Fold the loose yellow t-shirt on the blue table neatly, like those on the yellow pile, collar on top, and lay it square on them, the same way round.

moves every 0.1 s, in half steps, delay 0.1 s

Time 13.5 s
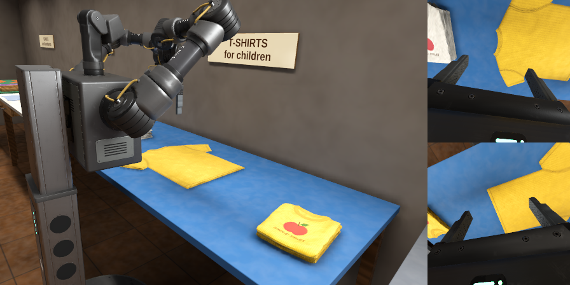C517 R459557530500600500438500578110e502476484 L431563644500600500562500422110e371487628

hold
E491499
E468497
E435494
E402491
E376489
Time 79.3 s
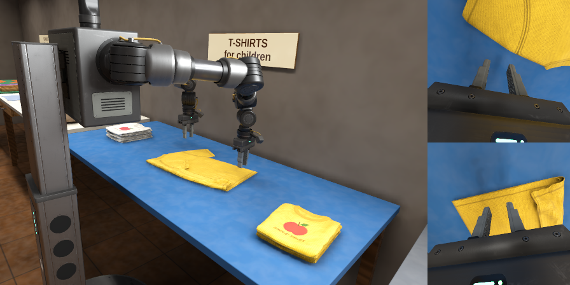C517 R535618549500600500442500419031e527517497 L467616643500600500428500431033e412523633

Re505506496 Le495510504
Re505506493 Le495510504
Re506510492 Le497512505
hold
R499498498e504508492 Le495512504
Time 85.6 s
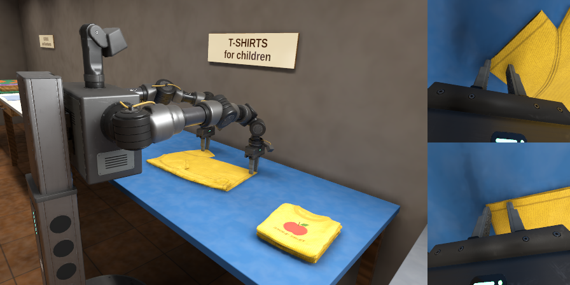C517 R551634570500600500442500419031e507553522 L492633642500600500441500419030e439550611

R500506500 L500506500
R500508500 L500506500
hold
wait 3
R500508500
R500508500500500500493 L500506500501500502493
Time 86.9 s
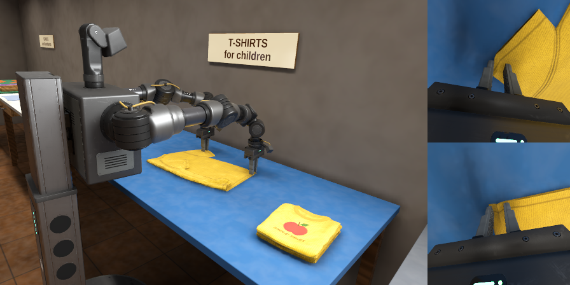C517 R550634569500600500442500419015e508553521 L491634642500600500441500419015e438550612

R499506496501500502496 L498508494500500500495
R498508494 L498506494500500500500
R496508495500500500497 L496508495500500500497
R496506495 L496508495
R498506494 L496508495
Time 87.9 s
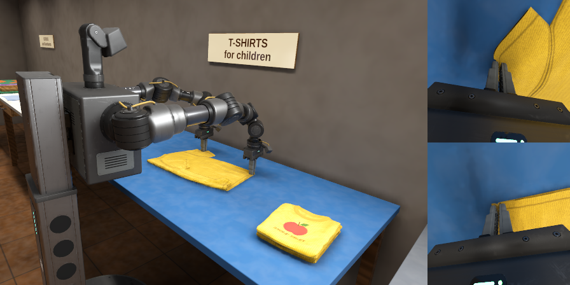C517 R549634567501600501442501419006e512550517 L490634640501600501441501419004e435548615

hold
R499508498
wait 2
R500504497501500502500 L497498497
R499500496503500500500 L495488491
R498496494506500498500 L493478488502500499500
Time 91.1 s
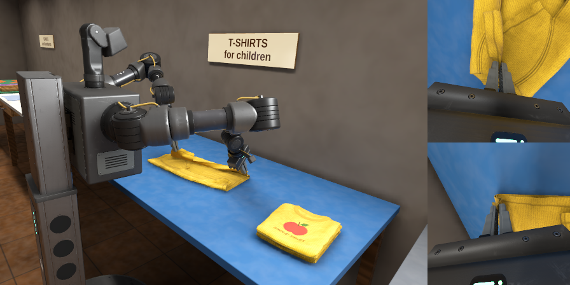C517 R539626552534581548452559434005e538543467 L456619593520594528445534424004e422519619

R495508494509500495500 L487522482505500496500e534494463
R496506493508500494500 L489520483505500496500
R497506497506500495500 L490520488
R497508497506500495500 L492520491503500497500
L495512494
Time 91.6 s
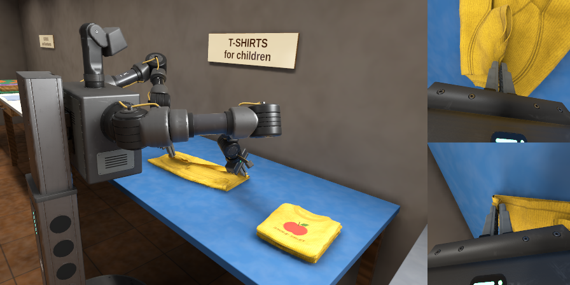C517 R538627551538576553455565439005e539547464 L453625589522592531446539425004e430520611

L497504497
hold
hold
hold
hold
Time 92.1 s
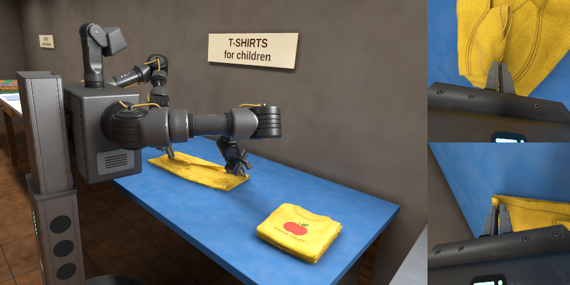C517 R537628551538575554456566439005e539548463 L453626588523592532446540425004e432521610

hold
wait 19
R499498498 L496500495
R498498494502502499500 L493500488
R495500491503502497500 L489500483497500503500
R493502488503500497500 L486500480494500505500
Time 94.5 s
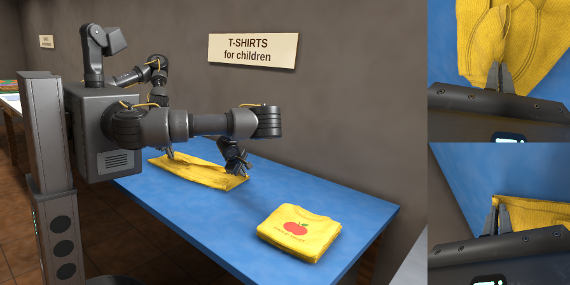C517 R537628551539574554456567440005e539548462 L452626587523592532446539426004e433521609

R491502489503500497500 L486502480492500506500
R492502491503500497500 L485504482492500506500
R492504491503500497500 L486506483493500504500
R495504491 L489506483494500502500
R496502493 L491506486497500503500
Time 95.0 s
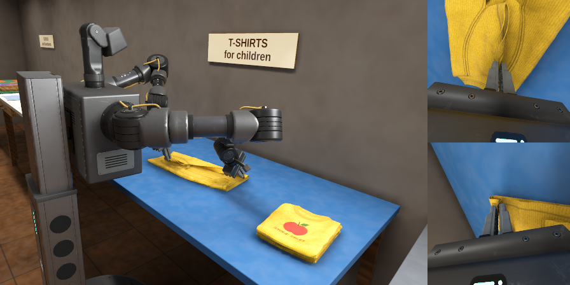C517 R536628548541572556457569442005e539550460 L449626583519594527445533424004e432521609

R496500495 L494504492
hold
L499502498
hold
R500500500 L500500500
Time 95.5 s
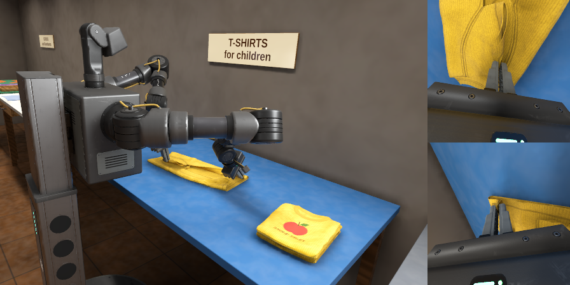C517 R535629547541572556458570442005e539550459 L448627581518595526444531423004e433522609

hold
hold
R500500500498500501508 L500500500500500500509
R499500498497498503514 L500500500499500498515
R497500500494498505500 L499502498497500500500
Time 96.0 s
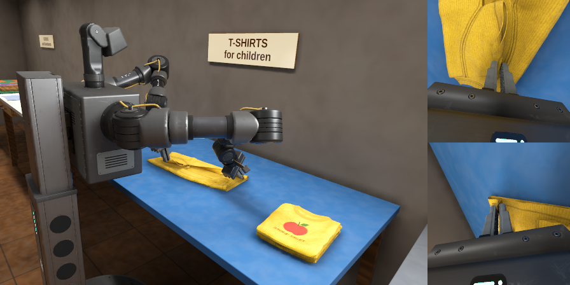C517 R535629547540572556457569441005e539550459 L448628581518595526444531423015e433522609

R499500498491500505500 L497502497497500503500
R497500500488500507500 L497502497495500504500
R496502495485500510500 L496502495495500504500
R494502492479500515500 L493502488491500505500
R488502486474500519500 L487502482490500506500
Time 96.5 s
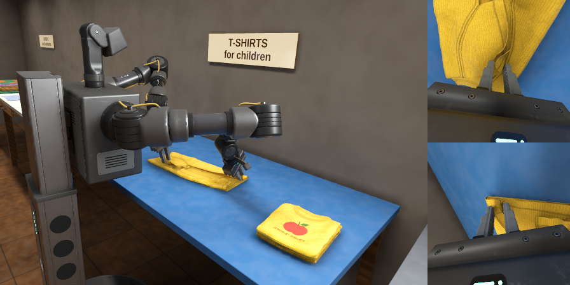C517 R534629546535580549454560435019e539547462 L447628580516596522443527422019e432523611

R487502482470500520500 L482502476486500509500
R485502479467500523500 L478502471483500511500
R482502476467500523500 L477502470482500513500
R481500474468502524500 L477500470482500515500
R481496474470500523500e487476534 L477496467482500515500
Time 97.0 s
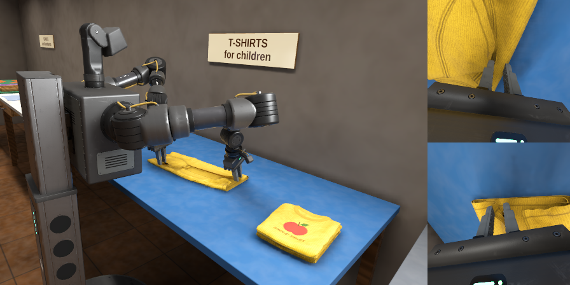C517 R531630541519595526445532423019e537540470 L442629574507599510442512420019e429524615

R481488474471500522503 L477490470482500513503
R481476471473500518500 L481480474485500510500e481486511
R478466471476500515507 L486468483486500509507
R480452473483500511500 L494456492
R480444473489500509505e489452493 L501448502497500503505
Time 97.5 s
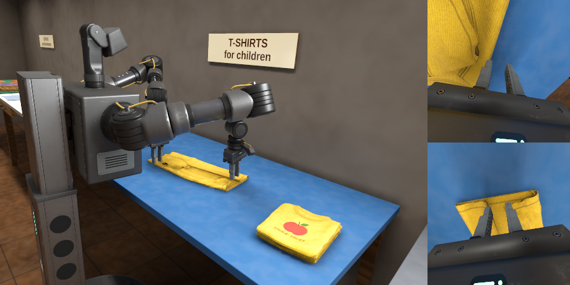C517 R526625534503600503442504419026e534534476 L438624568498600496442496419026e424523619

R482442476e488448486 L509446511502500499500
R485450479e489450483 L512450514
R491470486e493468488 L507468512502500499500
hold
hold
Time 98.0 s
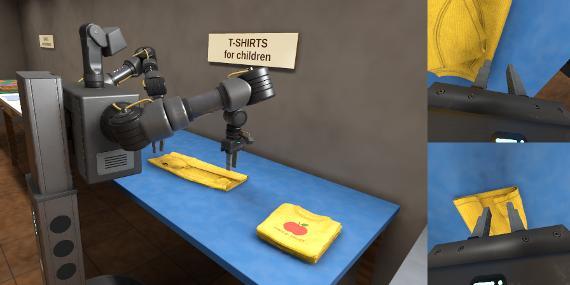C517 R522613530500600500442500419031e532523473 L440613570498600497441496419031e417513620

hold
hold
B500500505
B500500518
B500500536
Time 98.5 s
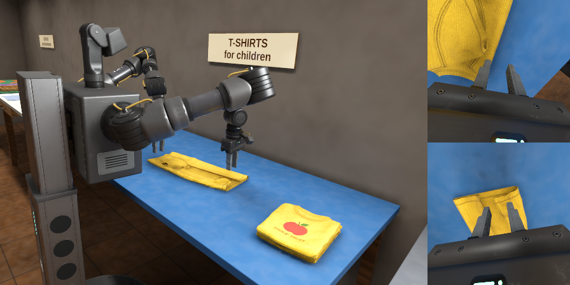C517 R522613531500600500442500418031e532522473 L439613570498600497442496418031e416513620

R498498504 B500500552
R496498505 L495500504 B500500560
L497500502 B500500562
B500500554
B500500540
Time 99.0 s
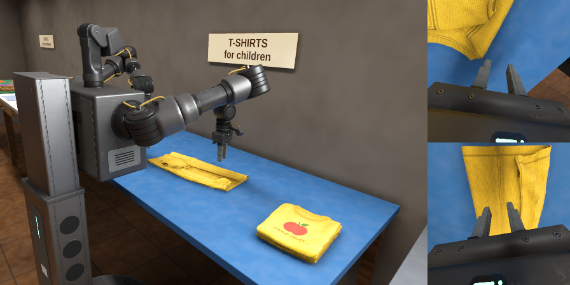C517 R511613557500600500460500408031e532522500 L422613579499600496459496409031e392513622

B500500521
R503500496500500500500
L503500497
hold
R500500500
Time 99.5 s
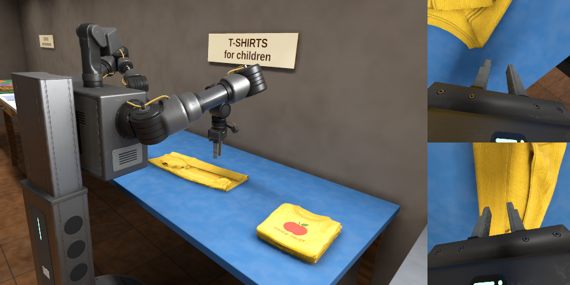C517 R508613563500600500465500406031e531522511 L417613580499600496465496407031e382513622

hold
hold
hold
R489498494500494500500 L518498525500512500500
R474496488502490499500 L534494548498526501500
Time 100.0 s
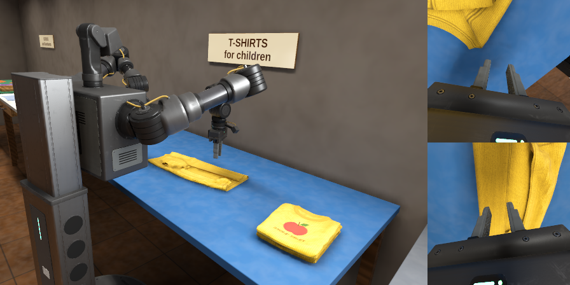C517 R508613562500600500465500406031e531522510 L418613580499600496464496407031e382513622

R465496486502486499500 L542494562498532501500
R460496485502484499500 L540494558497532499500
R456496485500480500500 L541496556497534499500
R454496486499480498503 L537496551498534501500e507498497
R451496490501480497500 L535498548500532500500e513498494
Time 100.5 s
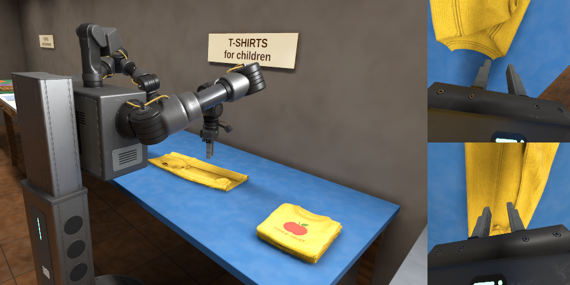C517 R498612559501600501479501402031e530521511 L428612594497600494440494420031e380515624

R446496492502478499500 L536496545499532498503e514494491
R442496494502476499500 L533498542497532499500e515500493
R439498497502474499500 L532498540497534499500
R435498504501474497500 L530500537499534498500
R435500506501472497500 L529500535499534498500
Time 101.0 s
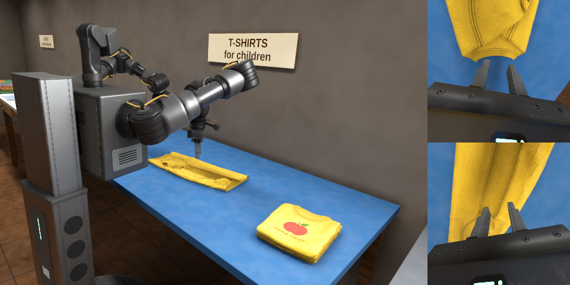C517 R484612558502600503499503400034e525519517 L436611605496600493420493441034e384515622

R433500512501472497500 L525502530497532499500
R432502514502470499500e451490547 L524502528497532499500
R430504520501470497500 L524504524497532499500
R431504523501470497500 L524504522499534498500
R431504528501470497500 L521504521499534498500
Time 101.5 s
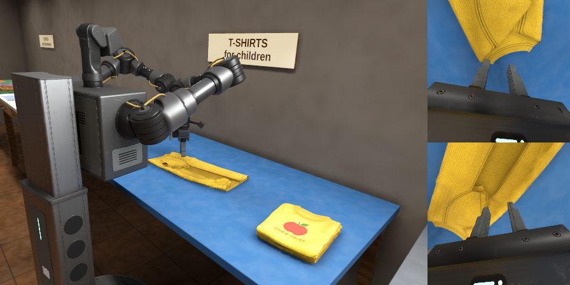C517 R467612561504600505524503403034e514516529 L443612612495600492406492466034e389515620

R435506530501470497503 L518504520499532498500
R436508532501470497500 L518506516497532499500
R438510533501472497500 L516506515497532499503
R439510535501472497500 L517506512496532497500
R444510535501472497500 L513508509496532497500
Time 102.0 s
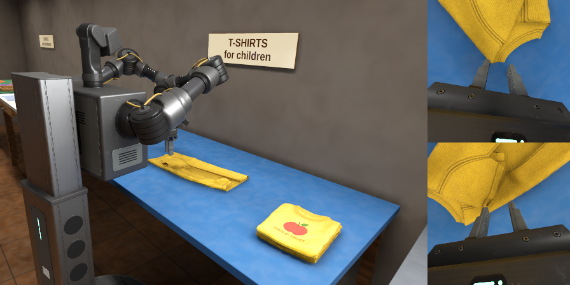C517 R451614569505600506548503412037e499518541 L447613617493599492400493494034e394516618

R448510535501472497500 L512510507496532497500e511514499
R451512536501474497500 L510510507497534499500e511514499
R455512536503476496500 L509510505498534496500e512508497
R459512535503476496500 L508510503498532496500e511504495
R462512533501478497500 L507510501496532497500e508508498
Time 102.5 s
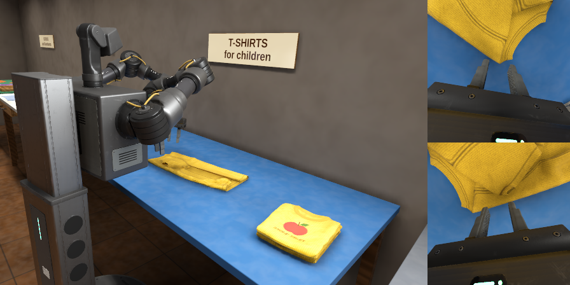C517 R440617577506600508565502424037e485520549 L450616618493599491402495520037e397519617

R466512531501480497500 L507512501496532497500e506518504
R471510529501482497500 L504514500496532497500e506516504
R475510527501482497500 L504514498496532497500
R478508524501484497500 L502512495498532496500
R482508517502486499500 L499514494498530496500e504510503
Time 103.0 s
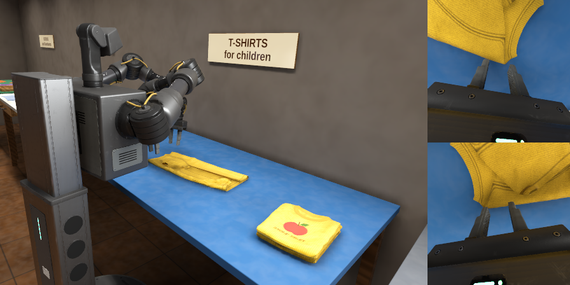C517 R431620586507599509578500438037e475522553 L451619619493599490413499549037e399521617

R489506510500492500500 L500510496499520498500e500510504
hold
hold
hold
R500498500
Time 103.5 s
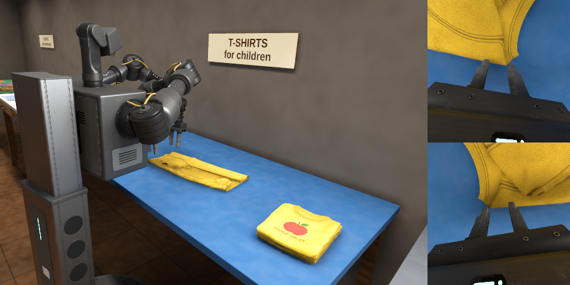C517 R429621587507599510581500442037e472523554 L451621618493599490419500559037e399523617

R500502500500500500497 L498504501500500500497
R501510502500500500497 L498510501500500500497
R498520501 L498520501
R498526501 L501526502
R498528501 L501528502
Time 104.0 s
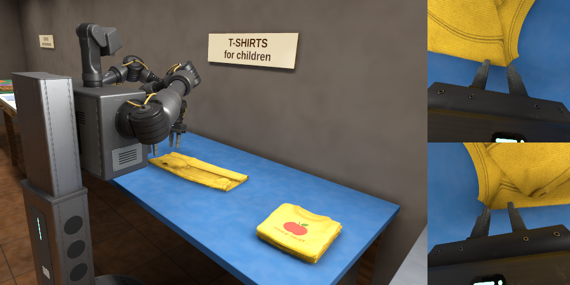C517 R429623587507599510581500442034e472525555 L451623618493599490419500559034e400524618

R499530503e494514505 L498528501
R498528501 L498528501e500528509
R498524501502500499497 L498524501500500500497e498528510
R500516500502500499497 L500516500e501522506
L500506500e498512505
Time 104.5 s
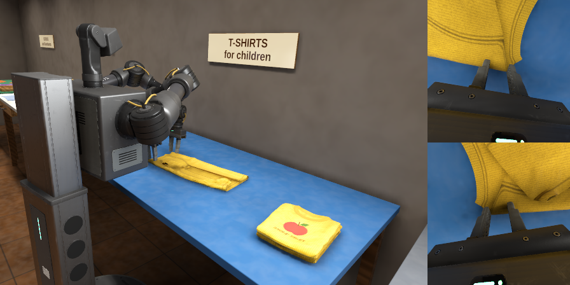C517 R429630588507599510581500441031e470529556 L451630618493599490419500559034e400530619

Le499504503
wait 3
L500500500
hold
hold
R500500500 L500502500
R500502500 L500504500
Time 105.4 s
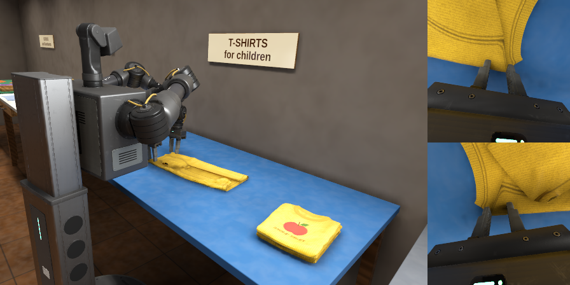C517 R429631588507599510581500442031e470529556 L451631619493599490419500559031e400532620

R500506500 L499506498
R500506500 L499506498
R501506502 L499506498
R501504502 L500506500
R500504500 L500506500
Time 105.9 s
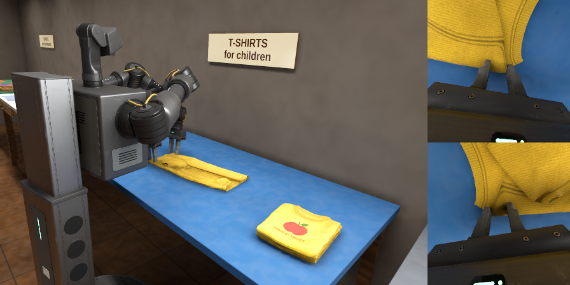C517 R429632588507599510581500442031e470530557 L451632618493599490419500559031e400533620

R500504500 L500506500
R500506500 L499506498
R501506502 L499508498
R501506502
hold
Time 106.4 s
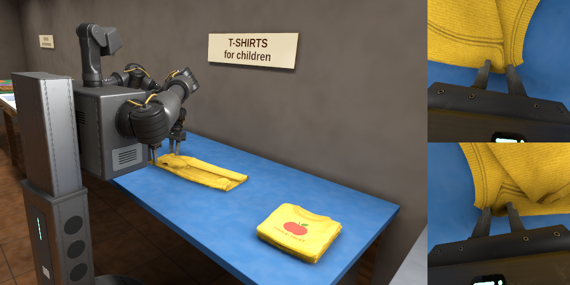C517 R429633588507599510581500442031e470531557 L451633618493599490419500558031e400533620

R500504500 L499506498
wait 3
R501504502
L498508501
R500506500
hold
L499506498
hold
hold
L500508500
hold
hold
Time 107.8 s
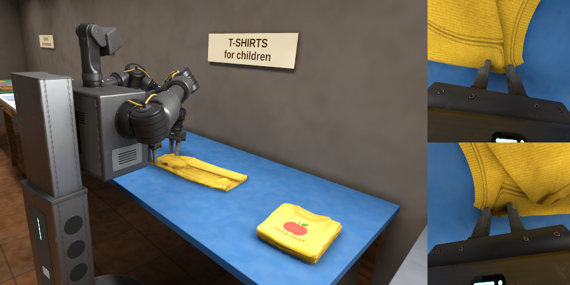C517 R429633588507599510581500442031e470532557 L451633618494599490419500558031e400534620

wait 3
R501506502
R503506501498500501492 L499506498498500501492
L501508497
R504506498500500500490 L501508497499500503490
R505506497 L502508499501500502496
R504506498501500502491 L502508499501500502490
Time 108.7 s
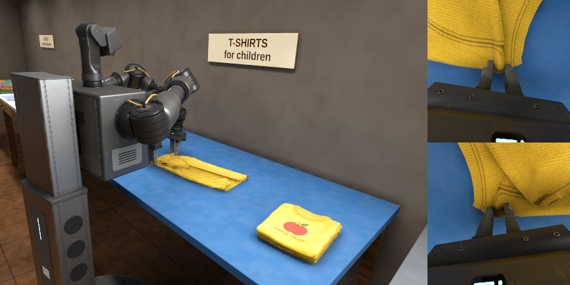C517 R429633588507599510581500442021e470532557 L451633618493599490419500558020e401534620

R504506498 L503508496
R504504498500500500497 L503508496498500501497
R504506498
R504506498500500500496 L503506496500500500496
L503508496
